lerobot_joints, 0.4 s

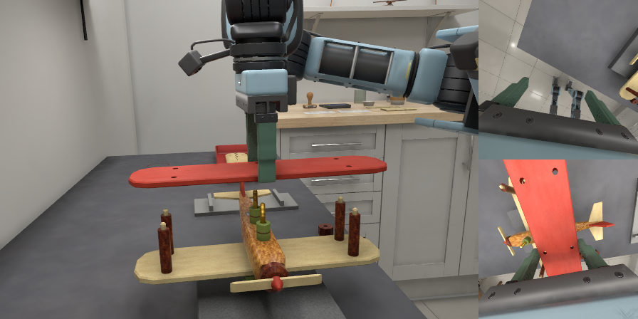R joints 136 39 -87 100 -78 100 76, 514 -188 169, 0 0 -100, -24 -97 0, 74. L joints 145 41 -90 112 -68 97 -108, 444 169 202, 0 0 -100, 0 -100 0, 110. Torso joints 324. Base. Camera 713 254 288, -35 -91 -22, -93 36 -3
{"right_j1.pos": 135.7, "right_j2.pos": 39.5, "right_j3.pos": -86.8, "right_j4.pos": 100.0, "right_j5.pos": -77.7, "right_j6.pos": 99.5, "right_j7.pos": 75.8, "right_grip.pos": 67, "left_j1.pos": 145.2, "left_j2.pos": 41.5, "left_j3.pos": -89.8, "left_j4.pos": 112.5, "left_j5.pos": -68.4, "left_j6.pos": 97.3, "left_j7.pos": -107.5, "left_grip.pos": 100, "t1.pos": 323.8, "forward.pos": 0.0, "left.pos": 0.0, "turn_left.pos": 0.0}

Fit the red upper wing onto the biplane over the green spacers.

{"right_j1.pos": 135.8, "right_j2.pos": 31.0, "right_j3.pos": -88.5, "right_j4.pos": 92.7, "right_j5.pos": -78.6, "right_j6.pos": 97.7, "right_j7.pos": 77.0, "right_grip.pos": 62, "left_j1.pos": 145.2, "left_j2.pos": 41.4, "left_j3.pos": -89.9, "left_j4.pos": 112.5, "left_j5.pos": -68.5, "left_j6.pos": 97.2, "left_j7.pos": -107.5, "left_grip.pos": 100, "t1.pos": 324.7, "forward.pos": 0.0, "left.pos": 0.0, "turn_left.pos": 0.0}
